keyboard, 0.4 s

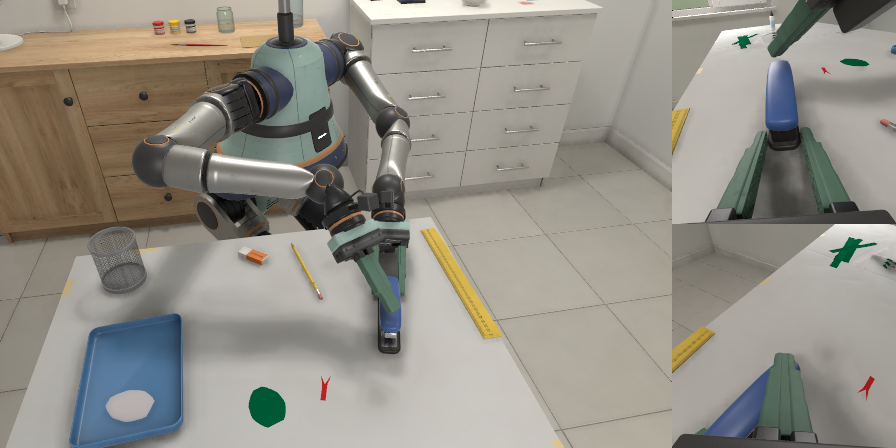R 87 574 558, 47 58 -66, -81 0 -58, 0. L 96 644 669, -6 35 -93, -100 0 7, 37. Camera 657, 0 60 80, 100 0 0

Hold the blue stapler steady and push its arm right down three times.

R> a41 r9 s27 e11 z40 L> r3 w1 z27
